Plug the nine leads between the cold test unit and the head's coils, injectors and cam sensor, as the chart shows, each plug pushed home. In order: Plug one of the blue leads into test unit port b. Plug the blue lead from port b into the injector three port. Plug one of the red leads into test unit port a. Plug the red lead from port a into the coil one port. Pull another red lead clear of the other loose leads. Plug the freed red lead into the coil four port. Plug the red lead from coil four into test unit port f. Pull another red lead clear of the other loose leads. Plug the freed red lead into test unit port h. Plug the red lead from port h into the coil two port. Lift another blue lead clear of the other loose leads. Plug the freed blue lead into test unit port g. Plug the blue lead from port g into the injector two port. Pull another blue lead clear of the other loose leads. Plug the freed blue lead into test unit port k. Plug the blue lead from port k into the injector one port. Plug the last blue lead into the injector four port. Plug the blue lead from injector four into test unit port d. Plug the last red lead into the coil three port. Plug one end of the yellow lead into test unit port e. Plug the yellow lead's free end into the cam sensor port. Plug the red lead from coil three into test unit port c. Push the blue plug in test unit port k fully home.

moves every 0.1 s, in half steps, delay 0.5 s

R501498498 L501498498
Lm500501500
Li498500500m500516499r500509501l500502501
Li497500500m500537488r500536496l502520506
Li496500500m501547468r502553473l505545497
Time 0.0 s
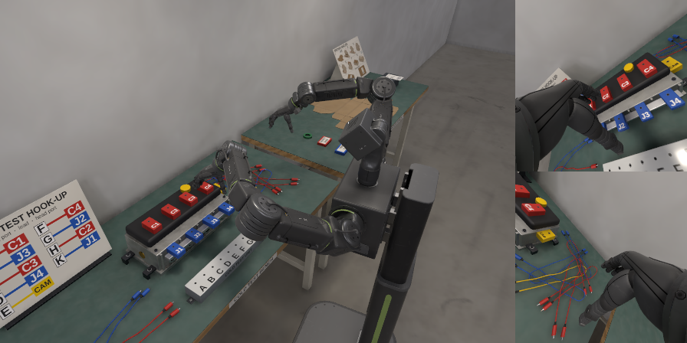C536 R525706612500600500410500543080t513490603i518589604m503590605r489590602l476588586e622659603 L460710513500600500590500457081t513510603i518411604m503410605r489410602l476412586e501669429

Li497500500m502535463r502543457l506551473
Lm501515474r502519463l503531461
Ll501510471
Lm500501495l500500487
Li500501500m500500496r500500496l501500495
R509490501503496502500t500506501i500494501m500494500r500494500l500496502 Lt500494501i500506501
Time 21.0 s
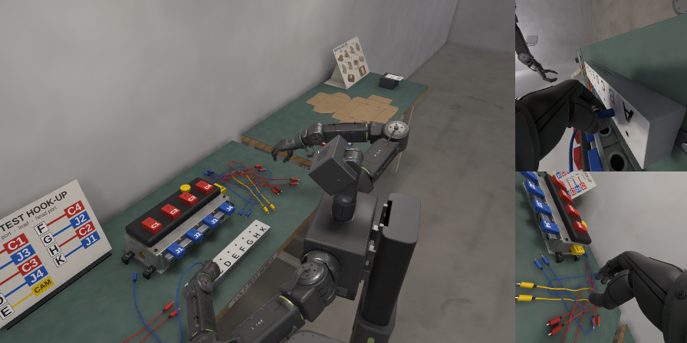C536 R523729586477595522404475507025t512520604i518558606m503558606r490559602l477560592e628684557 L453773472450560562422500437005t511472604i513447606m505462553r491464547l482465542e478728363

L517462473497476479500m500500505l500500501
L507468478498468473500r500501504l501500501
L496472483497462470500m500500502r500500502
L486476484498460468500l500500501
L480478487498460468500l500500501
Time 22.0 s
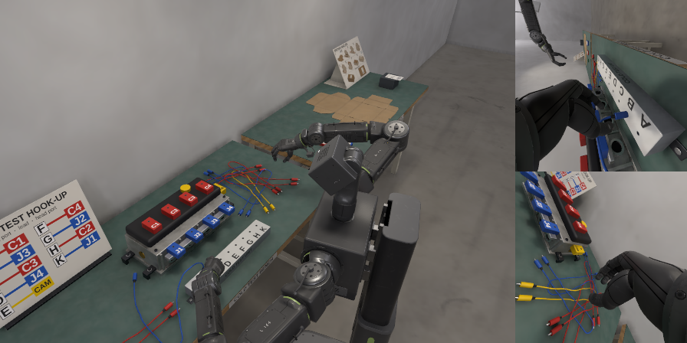C536 R523729586477595522404475507025t512520604i518558606m503558606r490559602l477560592e628684557 L457760462449572548442512420015t512480604i513441605m505464562r492466555l482467548e485717353

L454490495505460470500
L451492495506460471500
L449494499505460473500
L449494499506460471500e483494516
L446496499508460472500e482496517
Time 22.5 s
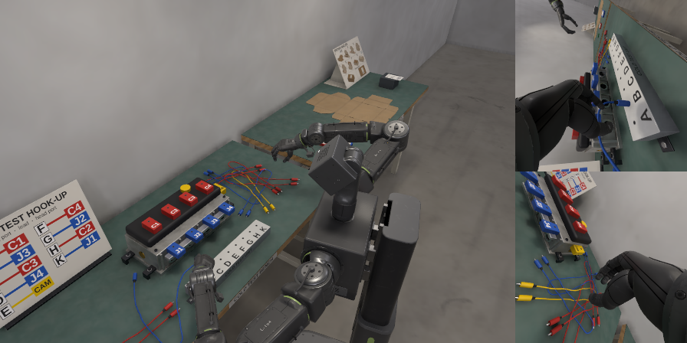C536 R523729586477595522404475507025t512520604i518558606m503558606r490559602l477560592e628684557 L450758460455582534470522407015t512480604i513441605m505464562r491466555l482467549e483716354

L444496498508458472500
L443498500509458475500
L443500500509458475500
L443502500511460474500
L443504500511460474500
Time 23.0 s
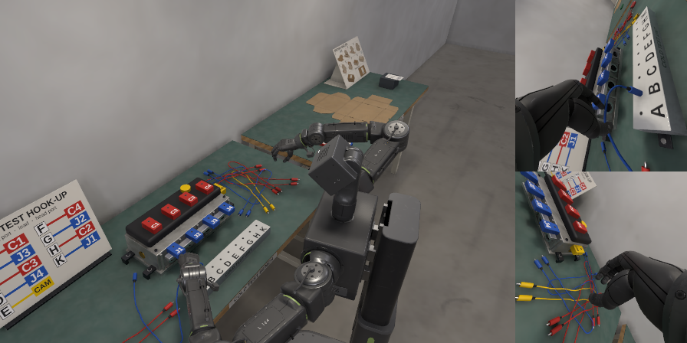C536 R523729586477595522404475507025t512520604i518558606m503558606r490559602l477560592e628684557 L440757460465590526503528404015t512480604i513441605m505464562r492466555l482467550e480716357

L442506502511460474500
L442506502513458475500
L444506503512458477500
L444508503514458478500
L444508503514458478500
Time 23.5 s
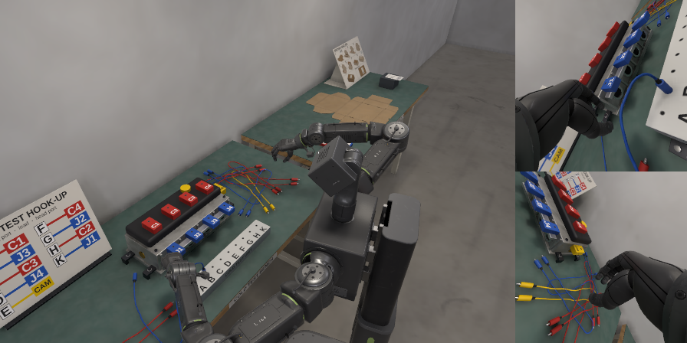C536 R523729586477595522404474507025t512520604i518558606m503558606r490559602l477560592e628685557 L429757460476594523536530412015t512480604i513441605m505464562r492466555l482467550e477717362

L444510503516458477500
L444512503515458479500
L446514504515458479500
L447516505515458479500
L450516504517458480500
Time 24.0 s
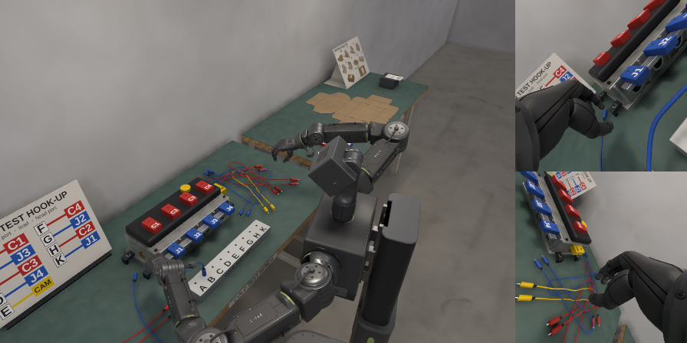C536 R523729586477595522404475507025t512520604i518558606m503558606r490559602l477560592e628685557 L417759461487596526564528429015t512480604i513441605m505464562r492466555l482467550e473720368

L452518505519458481500
L455522505519456481500
L456522506519456481500
L460526508518456483500
L462528507519458484500
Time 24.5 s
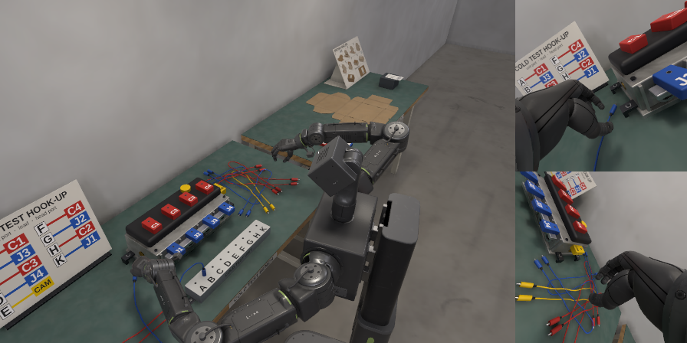C536 R523729586477595522404475507025t512520604i518558606m503558606r490559602l477560592e628685557 L407761462493594532584523451015t512480604i513441605m505464562r492466555l482467550e470723373

L467530508519458484500e493520538
L471534508519458484500e496524537
L480534509520458487500e498526534
L486536508517460487500e500528531
L492526505514472492500e499518521
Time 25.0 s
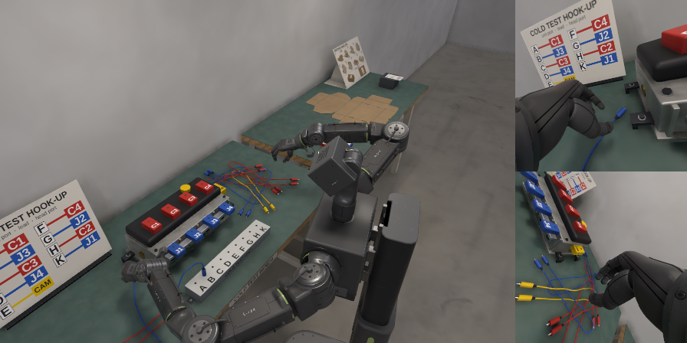C536 R523729586477595522404475507025t512520604i518558606m503558606r490559602l477560592e628685557 L397766464496590543597513482015t512480604i513441605m505464562r492466555l482467550e468727380

L498514503e499510513
L500504500503494499500
hold
hold
hold
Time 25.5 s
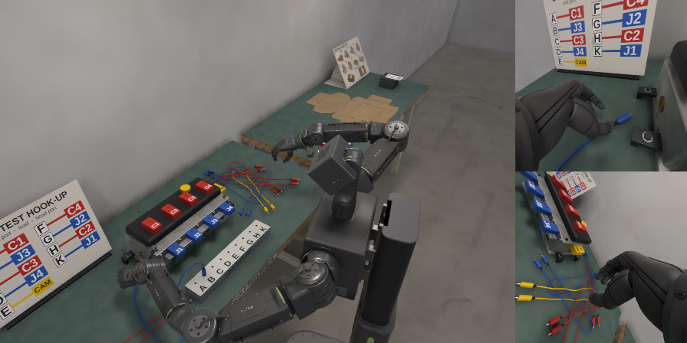C536 R523729586477595522404474507025t512520604i518558606m503558606r490559602l477560592e628684557 L391773467491584554599501514015t512480604i513441605m505464562r492466555l482467550e467733388

L499508509502500501500
L497518520506500501500
L496532528511498502500
L495538530512498503500
L497540524
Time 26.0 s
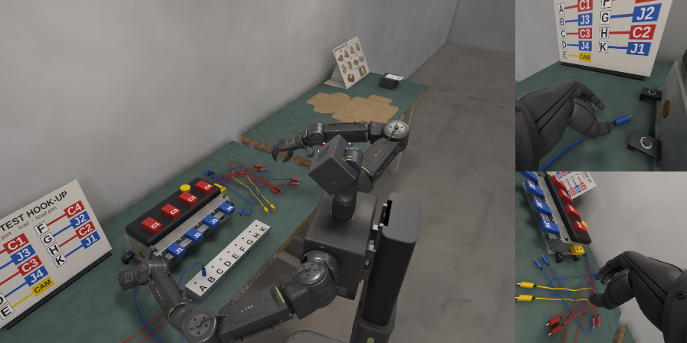C536 R523729586477595522404474507025t512520604i518558606m503558606r490559602l477560592e628684557 L391774467489583555598500519015t512480604i513441605m505464562r492466555l482467550e467733389

L498536518
L499534513
L499530509
L500522507
hold
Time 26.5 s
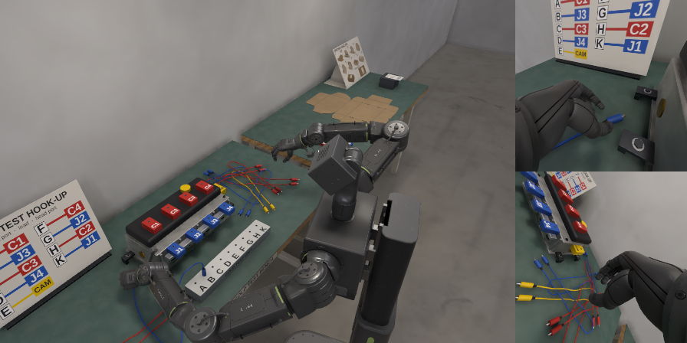C536 R523729586477595522404475507025t512520604i518558606m503558606r490559602l477560592e628684557 L390779472488580559598500519015t512480604i513441605m505464562r492466555l482467550e467736392

Li500501500
Lt500493499i501508498m500500499r500500499
Lt501486497i502515496m500500497r500500497l500500498
L501504498t501479494i503521493
Lt500482494i502516494m500500497
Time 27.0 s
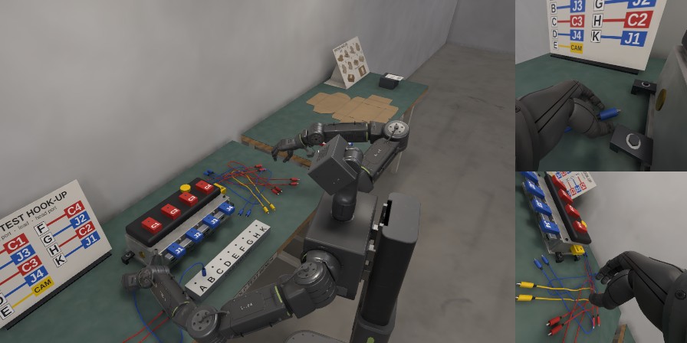C536 R524729586476595522404474507025t512520604i518558606m503558606r490559602l477560592e628684557 L389785474488579560598500520015t513480604i513441605m505464562r492466555l482467550e468740397

Lm500500497r500500498l500500498
Li502515494r500500498
Lt500484494m500500497r500500498l501499498
Lt500483494i503516494r500500498l501499498
L499498497
